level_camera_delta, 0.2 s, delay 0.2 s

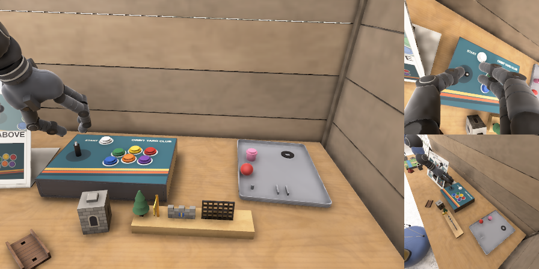R -315 299 595, 17 85 50, 93 -31 21, 30, tips 0 -27 177, 15 25 178, -15 26 178. Base. Camera 443, 1 47 88, 100 -3 0

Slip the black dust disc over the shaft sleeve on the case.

R523497504501512503501t500500500i500501500m500500500 B500500500
